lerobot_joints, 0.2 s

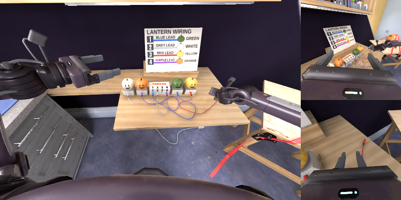R joints 85 70 -104 98 -29 -44 -56, 636 -433 78, 73 -35 -58, -43 -90 0, 32. L joints 17 49 28 141 -71 0 -87, 452 168 378, 71 -67 -19, -69 -72 -3, 110. Torso joints 680. Base. Camera 132 2 568, 65 3 -76, 4 -100 0
{"right_j1.pos": 85.3, "right_j2.pos": 69.9, "right_j3.pos": -104.0, "right_j4.pos": 98.0, "right_j5.pos": -29.3, "right_j6.pos": -43.9, "right_j7.pos": -55.7, "right_grip.pos": 29, "left_j1.pos": 17.2, "left_j2.pos": 49.4, "left_j3.pos": 27.9, "left_j4.pos": 141.2, "left_j5.pos": -70.6, "left_j6.pos": -0.1, "left_j7.pos": -87.3, "left_grip.pos": 100, "t1.pos": 680.5, "forward.pos": 0.0, "left.pos": 0.0, "turn_left.pos": 0.0}

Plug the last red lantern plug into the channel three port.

{"right_j1.pos": 83.5, "right_j2.pos": 66.9, "right_j3.pos": -101.8, "right_j4.pos": 90.8, "right_j5.pos": -33.9, "right_j6.pos": -46.2, "right_j7.pos": -49.6, "right_grip.pos": 29, "left_j1.pos": 17.2, "left_j2.pos": 49.5, "left_j3.pos": 27.9, "left_j4.pos": 141.1, "left_j5.pos": -70.6, "left_j6.pos": -0.2, "left_j7.pos": -87.3, "left_grip.pos": 100, "t1.pos": 680.5, "forward.pos": 0.0, "left.pos": 0.0, "turn_left.pos": 0.0}
